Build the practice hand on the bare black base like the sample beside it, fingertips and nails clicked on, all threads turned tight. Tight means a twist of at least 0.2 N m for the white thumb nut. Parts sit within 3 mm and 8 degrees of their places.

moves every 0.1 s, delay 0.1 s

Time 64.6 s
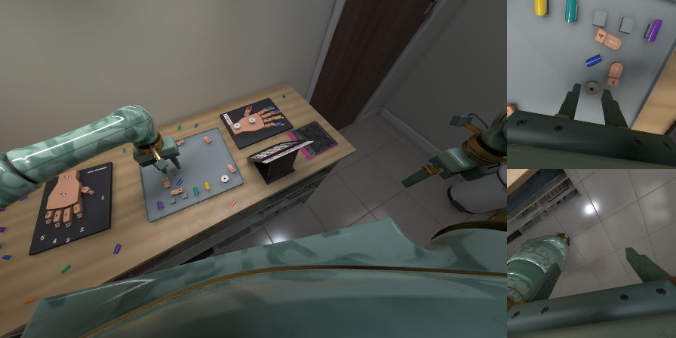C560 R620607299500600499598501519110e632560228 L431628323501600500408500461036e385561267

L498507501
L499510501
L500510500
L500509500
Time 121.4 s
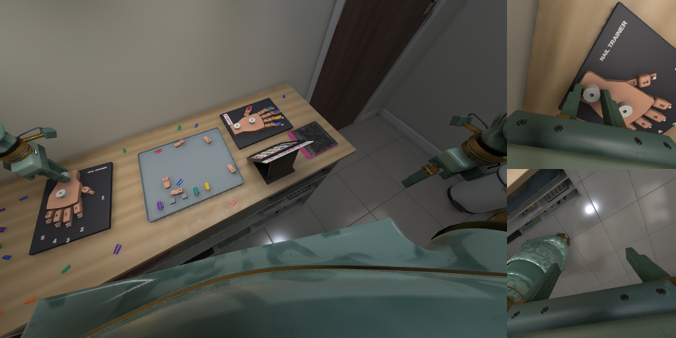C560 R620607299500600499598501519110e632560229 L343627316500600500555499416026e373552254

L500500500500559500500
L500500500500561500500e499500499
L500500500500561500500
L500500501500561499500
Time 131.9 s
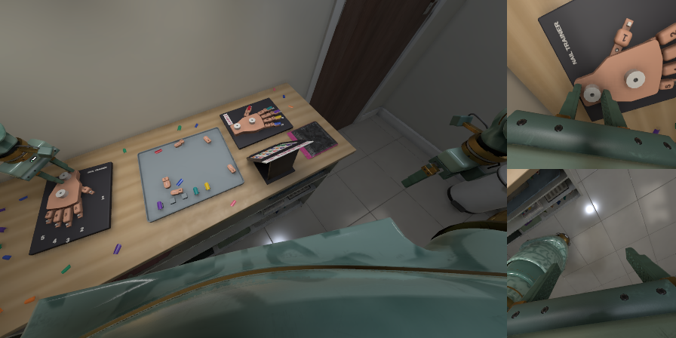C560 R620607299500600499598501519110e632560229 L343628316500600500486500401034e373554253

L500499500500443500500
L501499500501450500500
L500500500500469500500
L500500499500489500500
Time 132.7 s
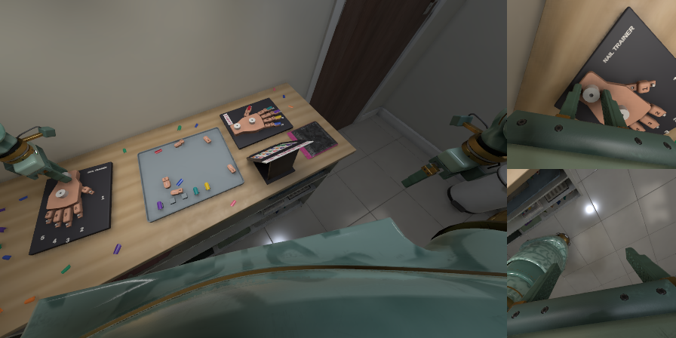C560 R620607299500600499598501519110e632560229 L343628316500600500569500427032e373552253

L500500500500553500500
L500500500500556500500
L500500500500558500500e500500500
L500500500499559500500
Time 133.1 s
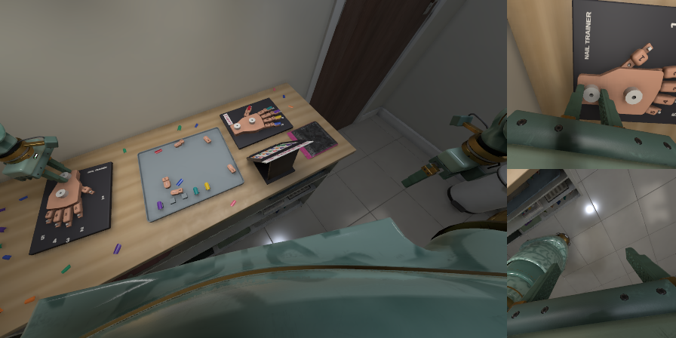C560 R620607299500600499598501519110e632560229 L343628316500600500509500400026e373553253

L500500501499559500500
L500500501499559500500
L500500501499559500500
L500500501500559500500
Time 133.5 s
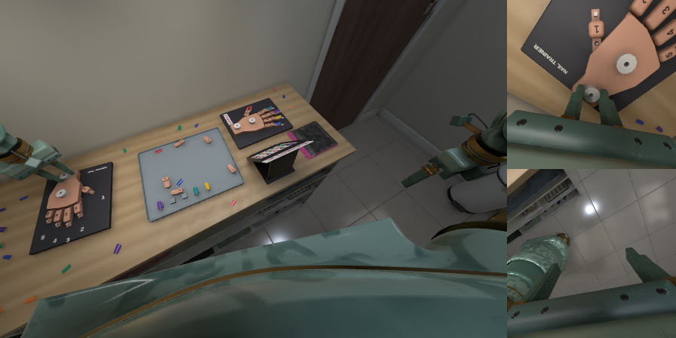C560 R620607299500600499598501519110e632560229 L343628316500600500423500437026e373554253

L500500501500559500500
L500500501500559500500
L500500501500559500500e500499501
L500500501500559500500
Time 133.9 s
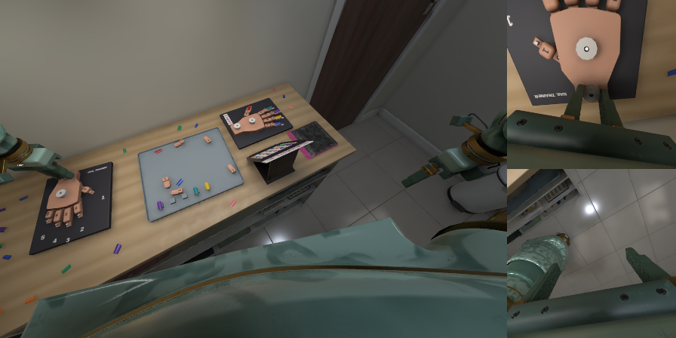C560 R620607299500600499598501519110e632560229 L343628316500600500400500507026e373555253

L501500501499558500500
L501500501499559500500
L501500501500559500500
L501500501500559499500
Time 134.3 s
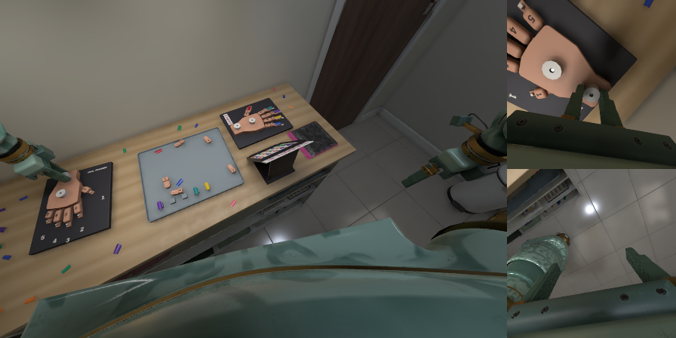C560 R620607299500600499598501519110e632560229 L343628316500600500440500580026e373556252

L501500501499559499500
L501500501499558499500
L501500501500555500500
L501500501500550500500e500499500
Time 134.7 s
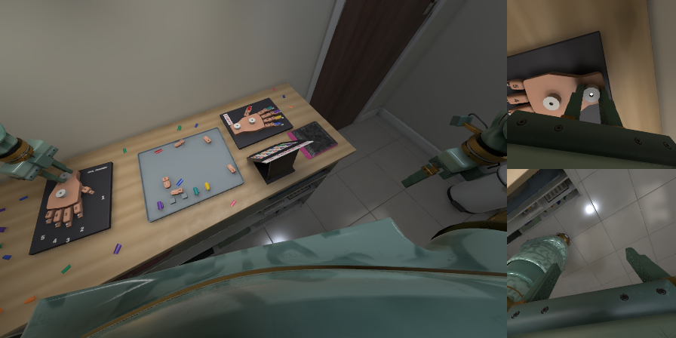C560 R620607299500600499598501519110e632560229 L343628316500600500532500595026e374557252

L501500500500541500500
L501500500500533500500
L501500500499530500500
L500500501500530500500
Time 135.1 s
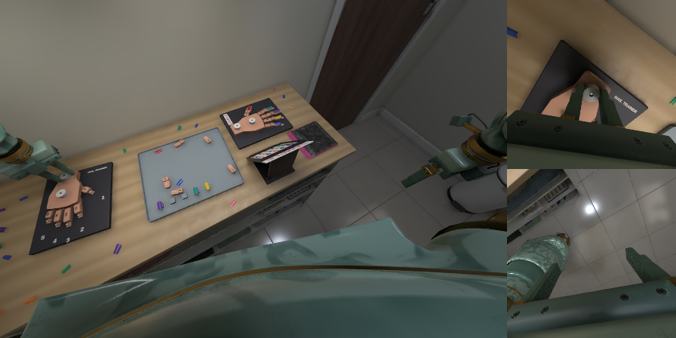C560 R620607299500600499598501519110e632560229 L343628316500600500578500563026e374557252

L500500501500529500500
L501500500500526500500
L501500500500518500500
hold
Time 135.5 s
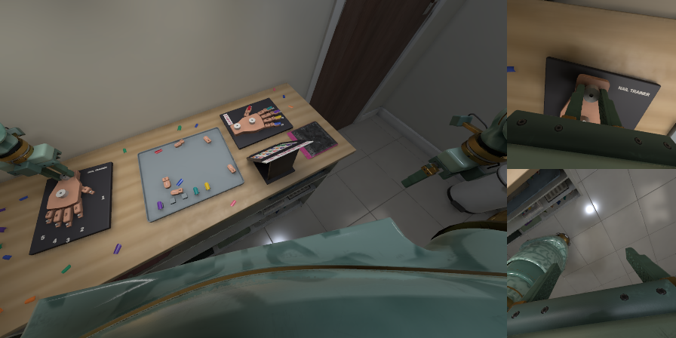C560 R620607299500600499598501519110e632560229 L343628316500600500595500533024e374558252

hold
hold
L501500500500502500510
hold
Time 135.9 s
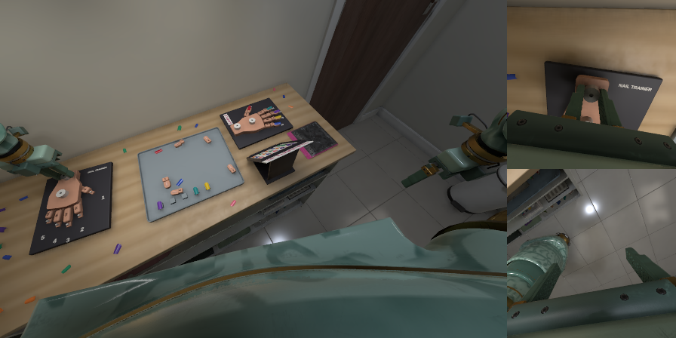C560 R620607299500600499598501519110e632560229 L343628316500600500596500527024e374558252

hold
L499499499
L499494499
L499485499
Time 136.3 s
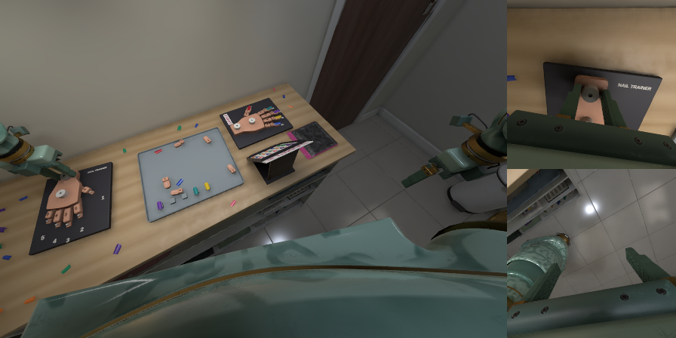C560 R620607299500600499598501519110e632560229 L343628316500600500597500525034e374558252

L502484500
L506490499500499500500
L517496499500499500497
L532498498500498499500
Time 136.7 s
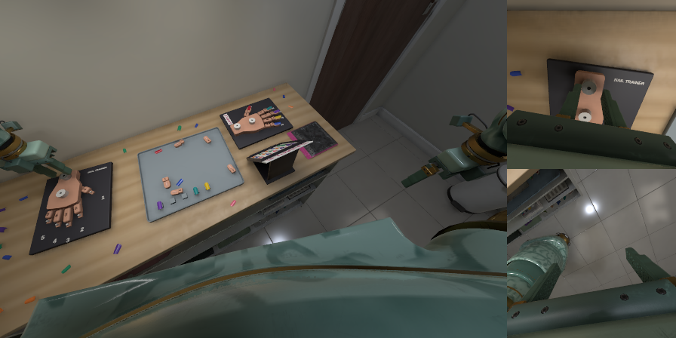C560 R620607299500600499598501519110e632560229 L345623316500600501596500526034e372556250

L548498498500497499500e492496484
L561499497500496500500e494497487
L568500497499496500500e497498492
L570500497500496499500
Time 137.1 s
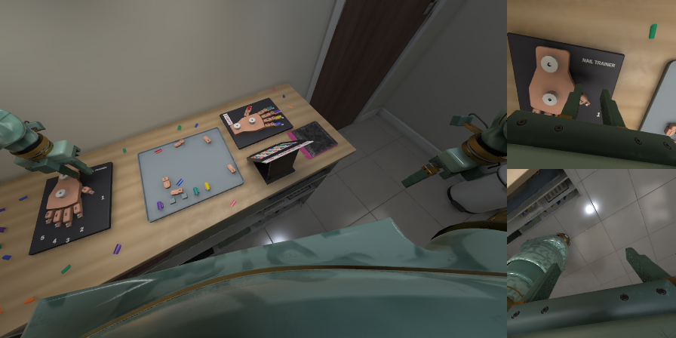C560 R620607299500600499598501519110e632560229 L366622315499600501595501530031e370555244

L571500497500496499500
L571500497500496499500
L571501498500496499500
L571503497499496499500
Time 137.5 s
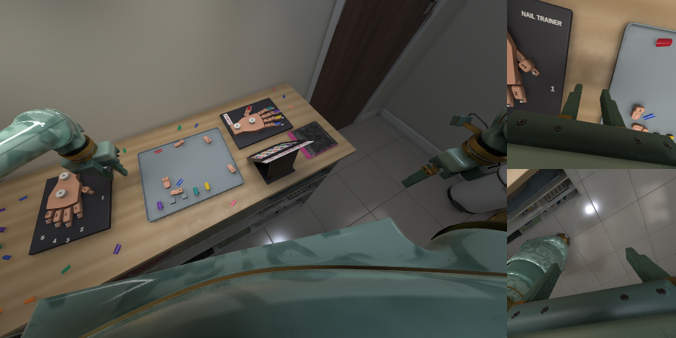C560 R620607299500600499598501519110e632560229 L396622314499600501593500536031e370556245

L566508497499497499500
L556515498500497499500
L541516498
L523510499
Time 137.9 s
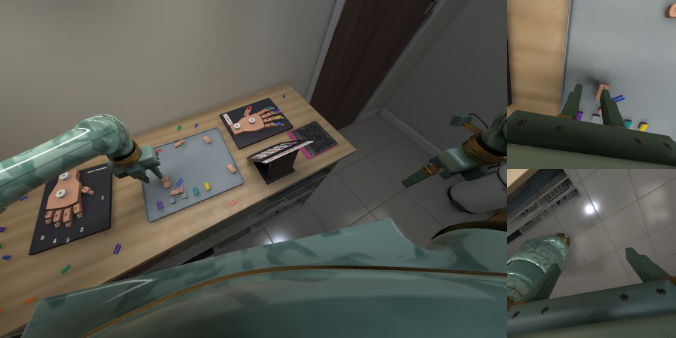C560 R620607299500600499598501519110e632560228 L422627312500600500591500540031e376561254

L510503500500499500500
L504501500
hold
hold
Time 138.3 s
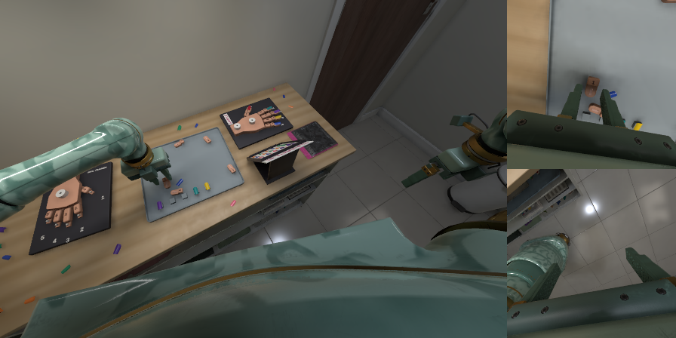C560 R620607299500600499598501519110e632560228 L426629312500600500591500541031e379564257

hold
L498502501
L498505503
L499508503
L499509501
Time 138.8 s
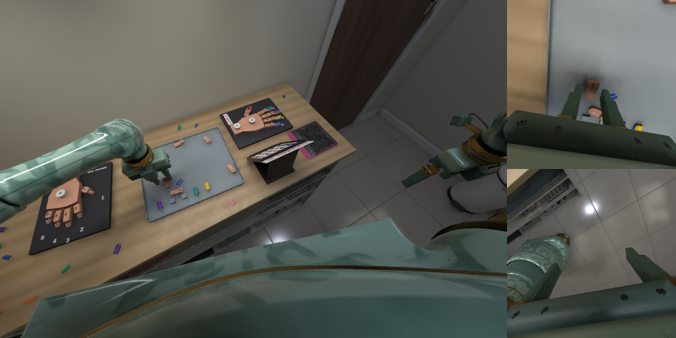C560 R620607299500600499598501519110e632560228 L425631313500600500591500541031e380565257

L500509500
L500507499
L500505500
L500503500500500500469
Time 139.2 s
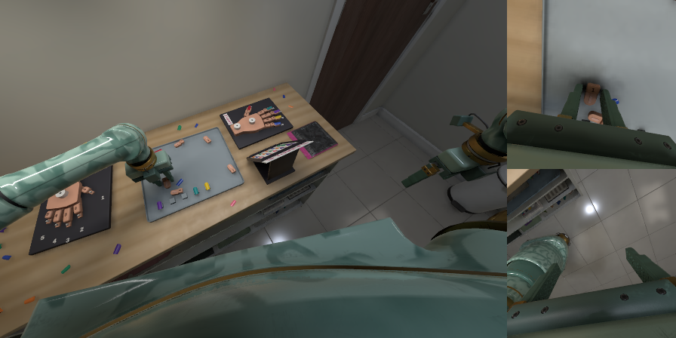C560 R620607299500600499598501519110e632560228 L425634313500600500591500541031e381567257

hold
hold
hold
L500498500
L500488500
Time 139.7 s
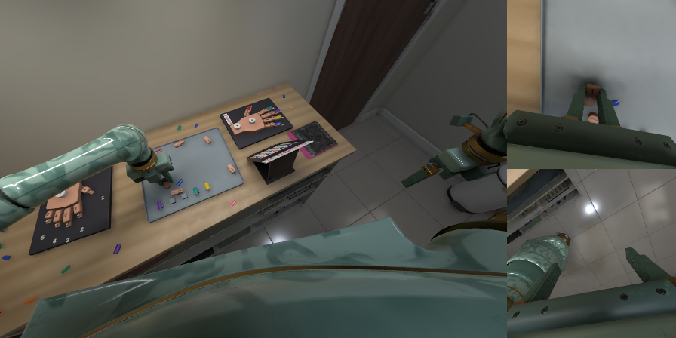C560 R620607299500600499598501519110e632560228 L425634313500600500591500541020e381567257

L499478499
L497478499500499500500
L493482498500497500500
L482483497500493500500
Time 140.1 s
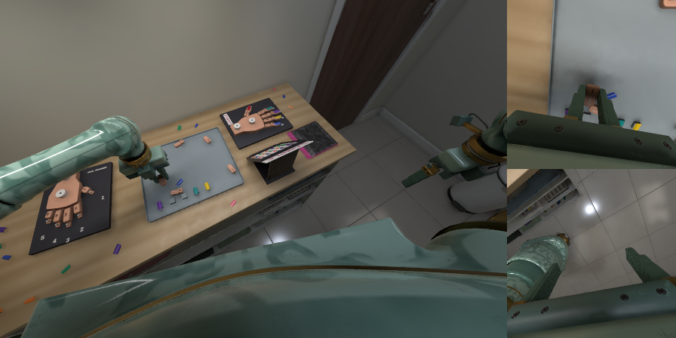C560 R620607299500600499598501519110e632560229 L425627313500600500591500542020e379563257

L469483494500488500500
L455489491500482500500
L445496488500479500500
L440499488500477500500
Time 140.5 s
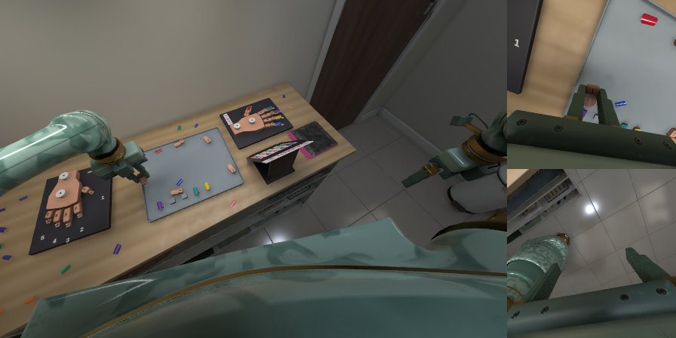C560 R620607299499600499598501519110e632560229 L406621310500600500577500563020e371556246

L439500488500476500500
L440500488500476500500
L442502488500477501500
L451507490500481501500
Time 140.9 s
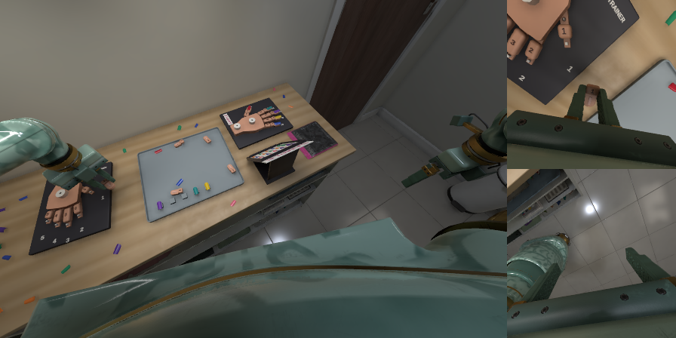C560 R620607299499600499598501519110e632560228 L384621306501600500554499584020e367553237

L462512492500485500500
L476510495500491500500
L488506497500496501500
L496503499500499501500
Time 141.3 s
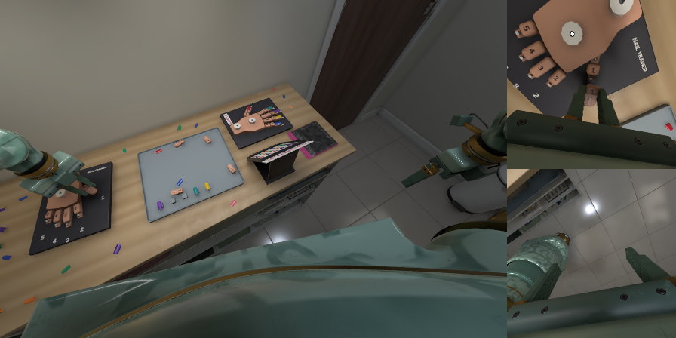C560 R620607299500600499598501519110e632560228 L370626303501600500537500593020e366551233

hold
hold
L501500500
hold
hold
L500500500
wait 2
L499502499
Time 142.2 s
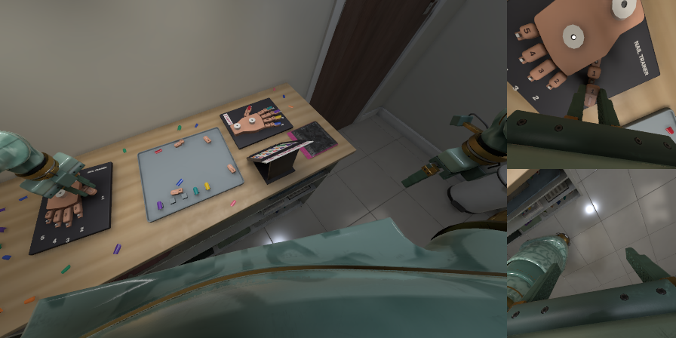C560 R620607299500600499598501519110e632560229 L369626303500600500537500593020e366552233

L499505499
L499507499
L499507499
L499506499
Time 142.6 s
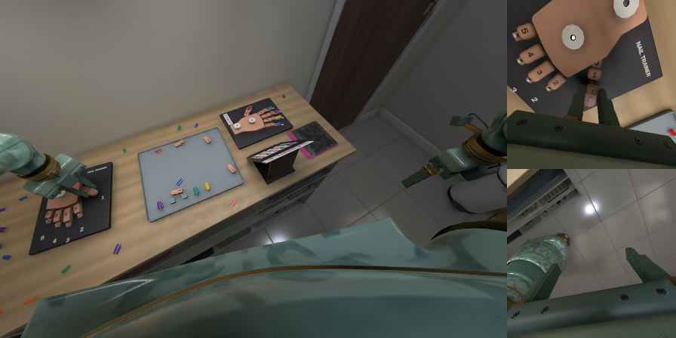C560 R620607299500600499598501519110e632560229 L369628303500600500537500593020e366552233

L500505500
L499504500
L499503500
L499503500
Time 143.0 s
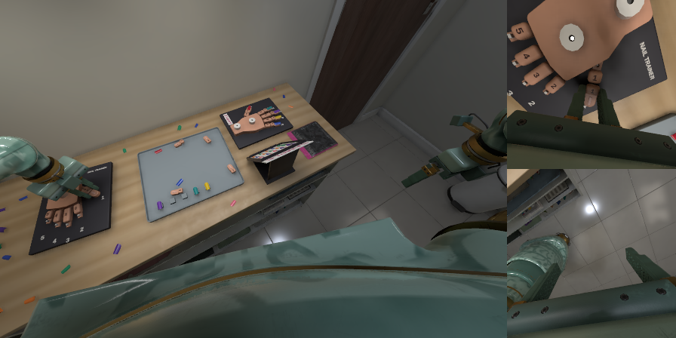C560 R620607299500600499598501519110e632560228 L368631303500600500537500593020e367554233

L500503500
L500503500
hold
hold
